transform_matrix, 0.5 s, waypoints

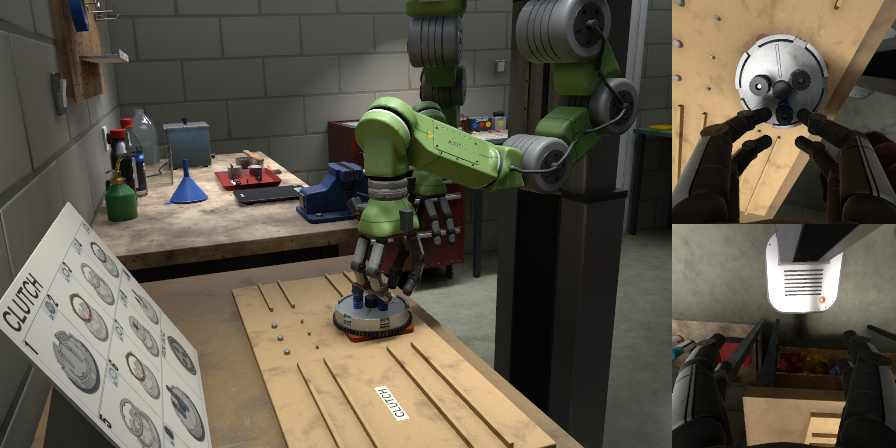R 149 -120 56, 0 0 -100, 0 100 0, 126, tips 18 -74 147, 18 74 147, -18 74 147, -18 -74 147. L 424 221 90, 0 0 -100, -97 -25 0, 27, tips 18 21 146, 18 -22 146, -18 -22 147, -18 22 147. Base. Camera 819 993 430, -36 -90 -26, -92 38 -4
right matrix: -1.000 0.000 -0.001 0.149 0.000 1.000 0.000 -0.120 0.001 0.000 -1.000 0.056; gripper: 0.126; thumb: 0.018 -0.074 0.147; index: 0.018 0.074 0.147; middle: -0.018 0.074 0.147; ring: -0.018 -0.074 0.147
left matrix: 0.250 -0.968 -0.003 0.424 -0.968 -0.250 0.001 0.221 -0.002 0.002 -1.000 0.090; gripper: 0.027; thumb: 0.018 0.021 0.146; index: 0.018 -0.022 0.146; middle: -0.018 -0.022 0.147; ring: -0.018 0.022 0.147
base: 0.000 0.000 0.000

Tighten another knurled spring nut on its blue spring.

right matrix: -1.000 0.001 -0.001 0.149 0.001 1.000 0.000 -0.121 0.001 0.000 -1.000 0.056
left matrix: 0.680 -0.733 -0.001 0.415 -0.733 -0.680 -0.001 0.219 0.000 0.001 -1.000 0.090; gripper: 0.017; thumb: 0.018 0.017 0.146; index: 0.018 -0.017 0.146; middle: -0.018 -0.016 0.147; ring: -0.018 0.015 0.147
